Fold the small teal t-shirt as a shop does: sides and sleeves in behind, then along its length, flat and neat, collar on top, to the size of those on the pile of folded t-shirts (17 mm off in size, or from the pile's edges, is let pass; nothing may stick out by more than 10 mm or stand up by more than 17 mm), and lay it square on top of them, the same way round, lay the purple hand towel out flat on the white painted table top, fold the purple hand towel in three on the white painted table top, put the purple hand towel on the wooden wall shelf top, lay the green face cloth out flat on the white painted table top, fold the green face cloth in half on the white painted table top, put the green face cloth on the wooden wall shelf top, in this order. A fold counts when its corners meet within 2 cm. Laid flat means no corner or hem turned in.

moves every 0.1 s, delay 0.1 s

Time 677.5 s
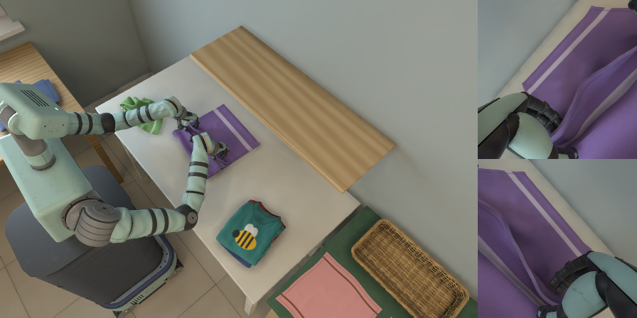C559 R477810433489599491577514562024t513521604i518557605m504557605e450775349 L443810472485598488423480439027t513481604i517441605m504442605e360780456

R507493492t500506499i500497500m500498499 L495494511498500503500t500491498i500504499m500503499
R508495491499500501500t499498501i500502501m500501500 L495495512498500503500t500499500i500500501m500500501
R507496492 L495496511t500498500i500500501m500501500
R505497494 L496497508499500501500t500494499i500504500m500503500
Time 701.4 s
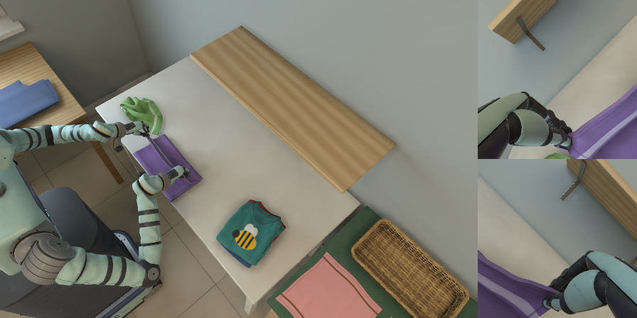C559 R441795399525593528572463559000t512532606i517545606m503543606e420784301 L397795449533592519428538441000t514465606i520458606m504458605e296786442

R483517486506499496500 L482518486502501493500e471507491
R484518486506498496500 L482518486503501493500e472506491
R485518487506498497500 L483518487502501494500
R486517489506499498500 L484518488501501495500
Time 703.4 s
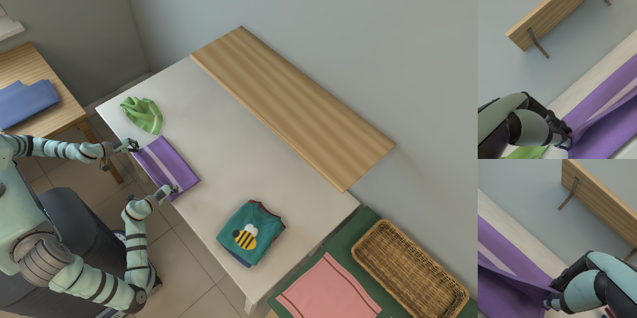C559 R431808391529586542567450555000t512533606i517545606m503544606e411788285 L386808441548585521433550445000t513465606i520458606m504458605e277790434

R495503496 L496503496501500499500
R494504495501500498500 L495504495502500498500
R494504495502500498500 L495504495
L496502497
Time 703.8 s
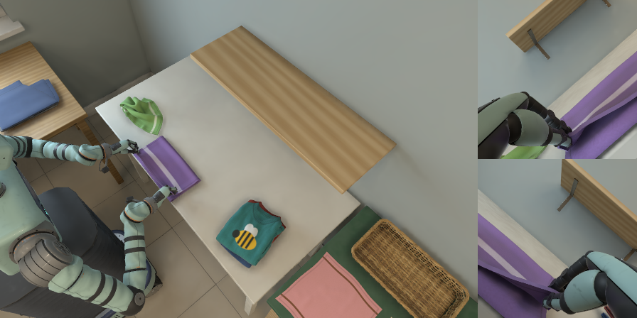C559 R429809389531584544566448554000t512533606i517545606m503544606e409790283 L385810439549584522434552446000t513465606i520458606m504458605e275791432

hold
R500499499
hold
hold
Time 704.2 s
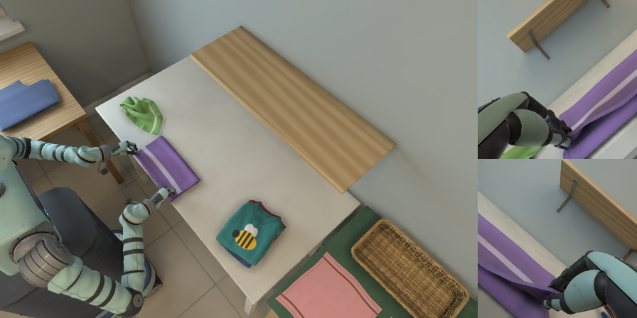C559 R429810389531584544566447554000t512533606i517545606m503544606e409790282 L385810439549584522434552446000t513465606i520458606m504458605e275791432

hold
Rt502518493i500488495m500496497 Lt501480493i496510496m499503498
Rt501502498i501502500m500507500 Lt500497498i498498500m499491500
Rt500485499i501516500m500515500 Lt500516500i499481501m499482501
Rt500478499i500520499m501518499 Lt501520499i500476500m500479501
Rt500478499i499519498m501515499 Lt501524498i499477498m500485500
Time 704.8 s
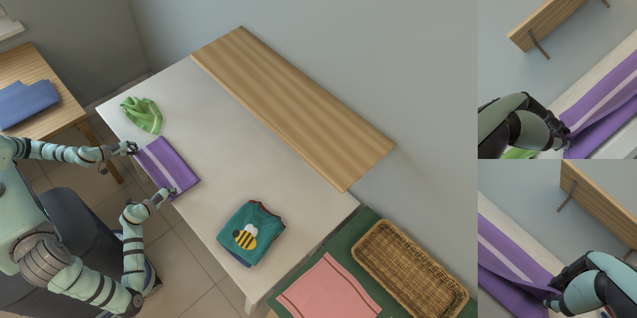C559 R429810389531584544566447554013t513527605i518553607m503553606e409790282 L385810439549584522434552446011t512471606i518449607m503447606e275791432

Rt500488500i500511499m500511500 Lt500514498i499487498m500489499
Lt500507499i500495499
Rt500499500
Li500501500
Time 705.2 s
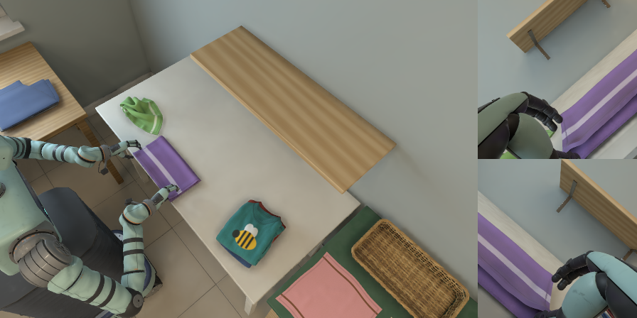C559 R429810389531584544566447554044t512511605i518568605m503567606e409790282 L384810439549584522434552446045t513489604i518432605m503433605e274791432

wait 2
R499498500
R499497499 L500497499
R499496499 L499496499
R499496499 L498496499
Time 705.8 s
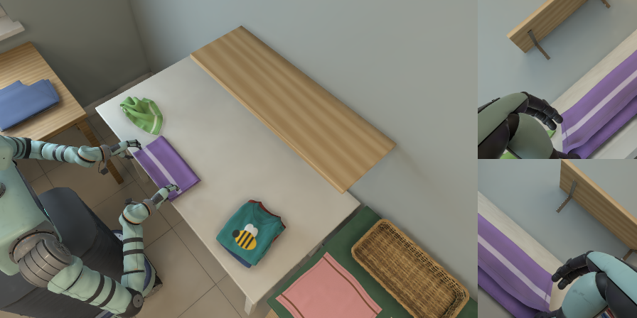C559 R429809389532584544566447554044t513511604i518568605m503567606e409790282 L385810439549584522434552446045t513489604i518433605m503432605e275791432

R498496499 L498497499
R498497498 L499497499
R498497498 L498496498
R497496498 L497496497
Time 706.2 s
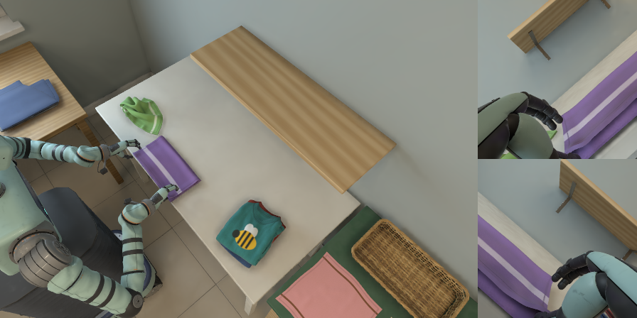C559 R428809388531584544566447554044t513511604i518568605m503567606e408790282 L384809438549584522434552446045t513489604i518433605m503432605e274791432

R496496497 L497496497
L497497498
hold
R499498499 L499498499
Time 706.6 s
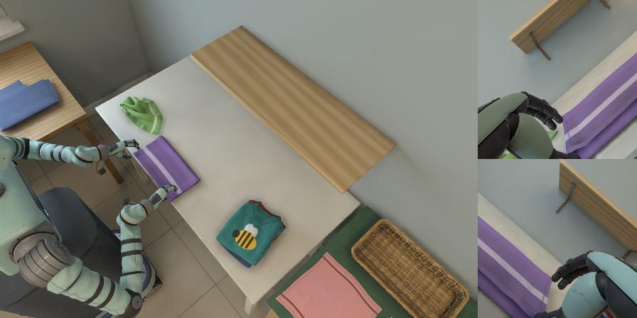C559 R427808388531584544566447554044t513511604i518568605m503567606e408790281 L383808438549584522434552446045t513489604i518433605m503432605e273791431

hold
hold
R496498497502500497500 L497497497502500497500
R492497494505499495500 L493496494504500493500e490501495
R488496490508498493500 L490496491506501490500
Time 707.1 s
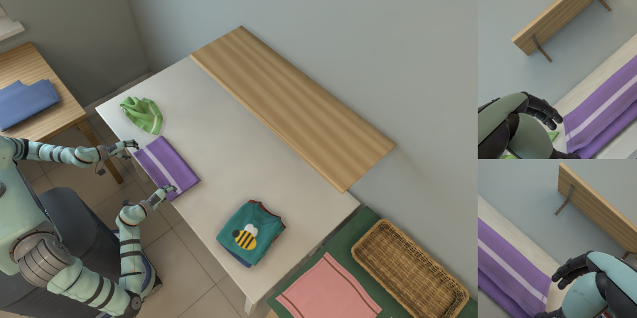C559 R426807386534581547563443552044t513511604i518568605m503567606e406790279 L382807437553581525437557448045t513489604i518433605m503432605e271791430

R486497487510498490500e487501481 L488498490507501488500
R484499486511498489500e485500481 L487500489508502486500
R484502487511498490500 L487502488508502487500
R487504490510498492500 L490502490507502489500
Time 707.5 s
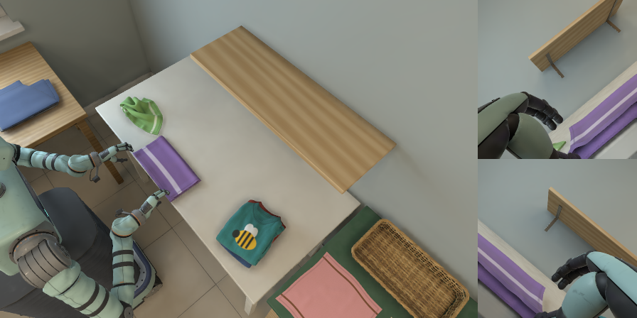C559 R420807381544567560552427544044t513511604i518568605m503567606e400791271 L377807432567567532448573456045t513489604i518433605m503432605e262792422

R491504493507498494500 L493503493505502492500
R495502496 L496502496
R498500498501500499500
L499499500500500499500
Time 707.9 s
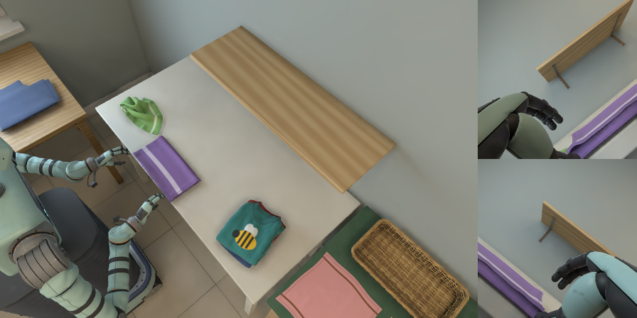C559 R418808379546561565548422540044t513511604i518568605m503567606e397791268 L375808430572560533452579461045t513489604i518433605m503432605e260792419

hold
L499498499
hold
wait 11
R501501501501500498500t500503500i500497500m500497500 L502500501501500499500t500497500i500503500m500503500
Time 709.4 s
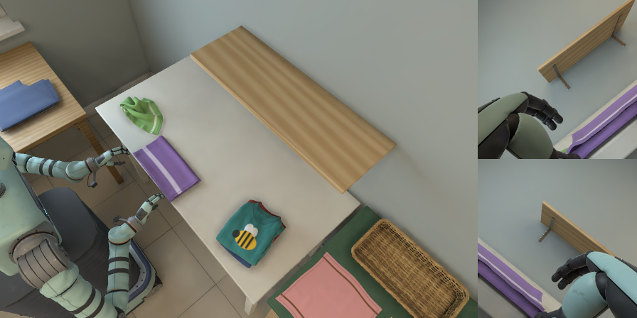C559 R418808379546561565548421540044t513511604i518568605m503567606e397791268 L375808430573560533453579461045t513489604i518433605m503432605e259793419

R503503503502500497500i500498500m500499500 L504503503502500498500i500502500m500501500
R506505506502501496500t501509499i499495499m500497499 L507505506503499498500t500491500i500505500m500503500
R507506507503501495500t500501500i500499500m500499500 L509506507505499497500t500499500i501500500m501500500
R507507507504501495500t500506499i500495499m500496499 L509507508505499496500t500494500i500504500m500503500
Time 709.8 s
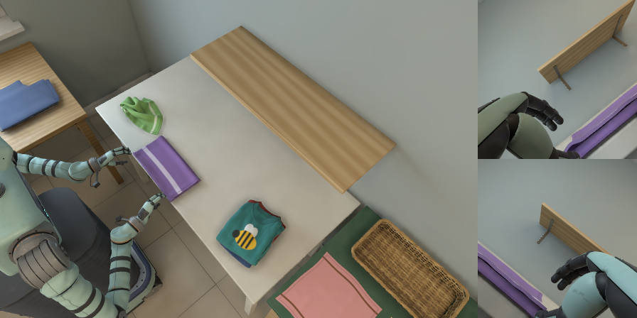C559 R420810382550556566544418537036t513516604i518564605m503565605e397793272 L378810433574556536456582463037t513484604i518436605m503435605e263794418

R507507507503501495500t500498500i500499500m500499500 L509507507504499496500t500501500i500500501m500502500
R506506506502501496500 L507505506503499497500i499500500
R504504504502501497500 L505503504502499498500i500499500
R502501501 L502501502
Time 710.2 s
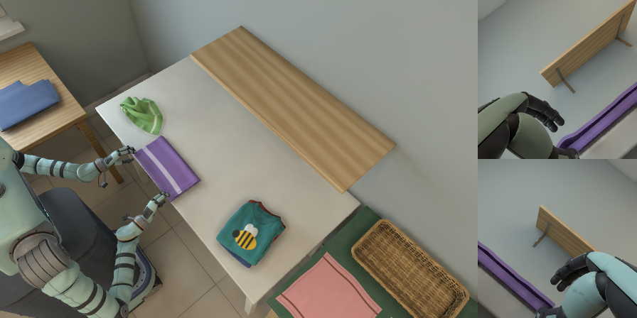C559 R423813385554550568539414533035t513516604i518563605m503563605e397794276 L382813436576550540460586468035t513484604i517437606m503437605e267796419

Ri500501500 L500500500501500500500
hold
hold
hold
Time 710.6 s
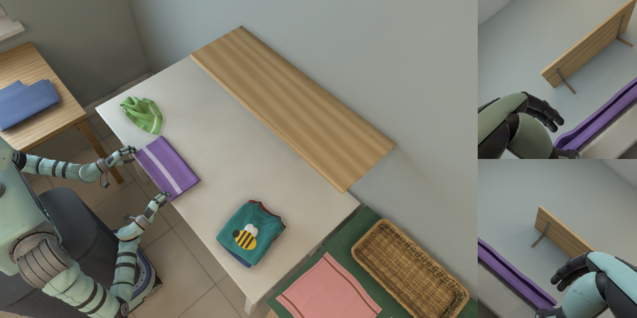C559 R423814385555549568538413532036t513515604i518564605m503563605e397794276 L382814436577550541461586469036t513485604i518436605m503437605e268796419

R502499502 L501498501
R504499504 L502498503
R504499505 L503499503500499499500
R504498505 L503499503
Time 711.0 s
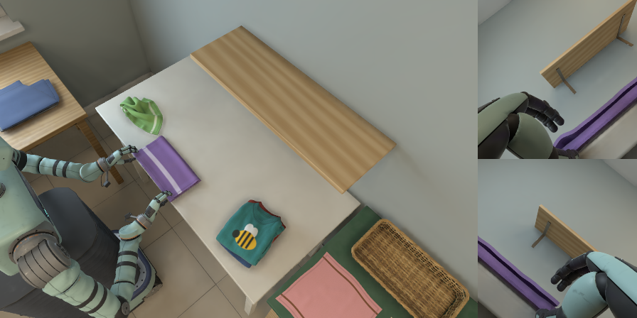C559 R425814387555549568538413532036t513515604i518564605m503563605e397794277 L383813437577549541461587468037t513485604i518436605m503437605e269796419

hold
hold
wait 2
R500499500 Lt499498500
R501500500
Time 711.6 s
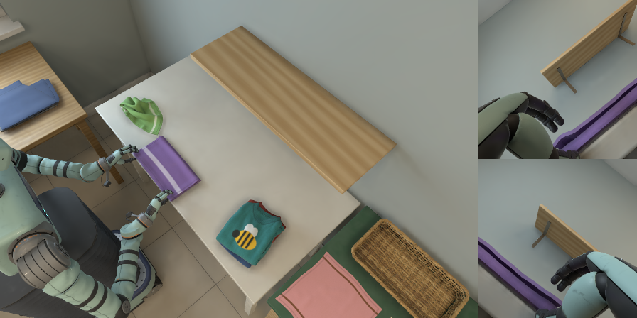C559 R425813387555549568538413532036t513515604i518564605m503563605e398795278 L383813437576549541461587468037t513486604i518436605m503437605e269796419

hold
Lt499497500
hold
Rt499501501
hold
R500499501t499505500i500496500m500495500 L503500502t499499500i500505500m500505500
L505500502t499500500
R501498502t500506500i500496500m500495500 L506501503i500505500m500505500
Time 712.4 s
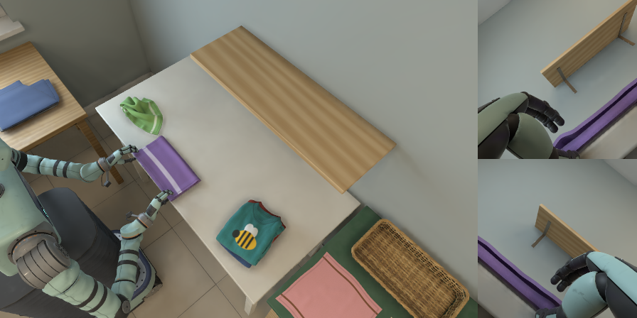C559 R425814387555549568538413532032t512516605i518561605m503560605e398795278 L383813437576549541461586468034t512487604i518440605m503440605e269796419

Ri500496500m500495500 Lt500499500i500506500m500505500
R502499502i500496500m500495500 L505500504t500499500i500505500m500505500
Rt501507499i500496500m500495500 L505500504i500506500m500505500
R503499502t500508499i500496500m500495500 Lt500498500i500506500m500505500
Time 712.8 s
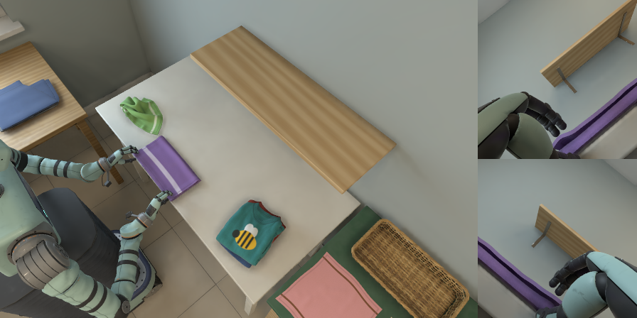C559 R425813387555549568538413532027t512516605i518556605m503554605e398795278 L384813438576550541461586468032t513490604i518446606m503446605e270796419

Ri500496500m500495500 L505501504t500498500i500506500m500505500
R503499503t500503499i500496500m500495500 L506501504i500506500m500505500
Ri500496500m500495500 Li500506500m500505500
R504500503i500496500m500495500 Li500506500m500505500
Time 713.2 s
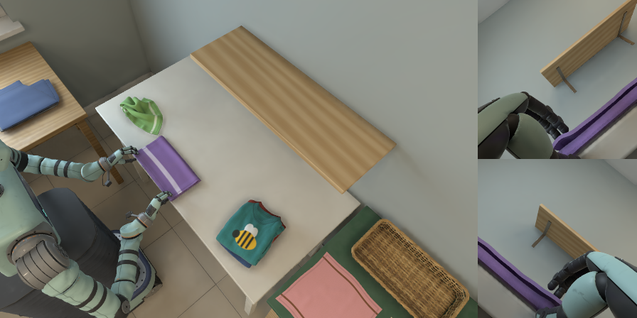C559 R425813387555549568538413532023t512515605i518552605m503548605e398795278 L384813438576550541461586468027t513492604i518453606m503452605e270796419

Ri500496500m500495500 L505501504500500499500i500507499m500505500
Rt500503500i500496500m500495500 Lm500505500
Ri500496500m500495500 Li500506498m500505500
Ri500496500m500494500 Lm500505500
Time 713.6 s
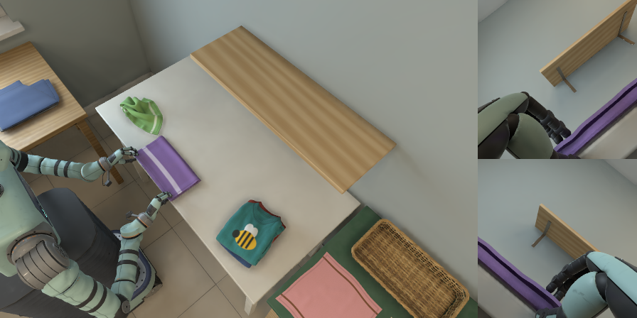C559 R426813387555549568538413532018t513515605i518547605m503543606e398795278 L384813438576550541461586467021t513492604i518460605m503458606e270796419

Ri500495500 Lt500493500i500502499m500501499
Ri500495500 Lt500486499i499504498m500502498
Ri500495499
Ri500495499
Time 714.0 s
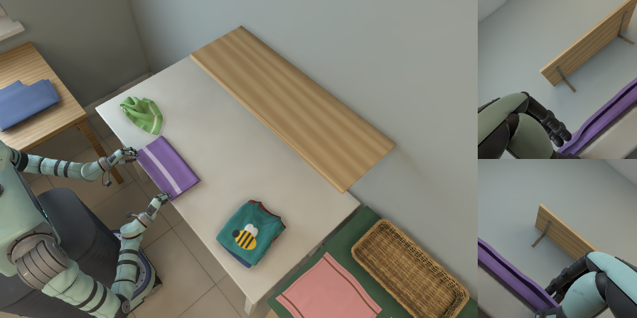C559 R426813387555549568538413532013t513515605i518542605m503539606e398795278 L384814438576550541461586467017t513491604i517464603m503460604e270796419

Rt501511499m500496498 Lm500501500
Rt501513498i500497499
Ri499497499 L506499504
Rt501513498
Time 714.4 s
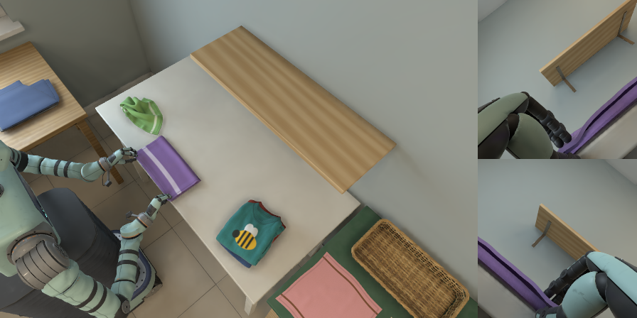C559 R425813387554550568539414532009t513516605i517538604m503538605e398795278 L384814438576550541461586467016t513491604i517465602m503461604e270796419

Rm501498499
Rt500513498i500498499 Li500501500
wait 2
Lt501486499m500502500
hold
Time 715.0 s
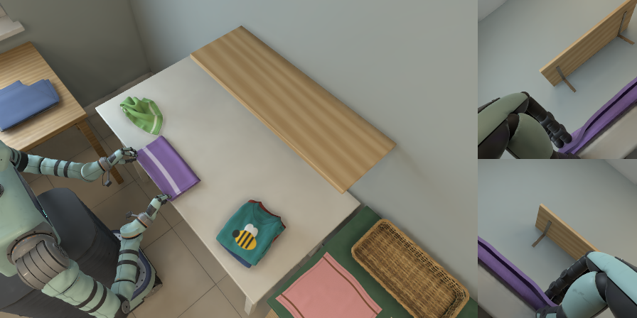C559 R425813387554550568539414532008t513516605i517537603m503537605e398795278 L384814438576550541461586467015t513491604i517466602m503462604e270796419

L505500504
R503500503 L505500504502501498500t500485499
R502500502 L504500503
R501500501501501500500t501513498 L503500502502500498500t500485499
R500499500 L502499501m500501500
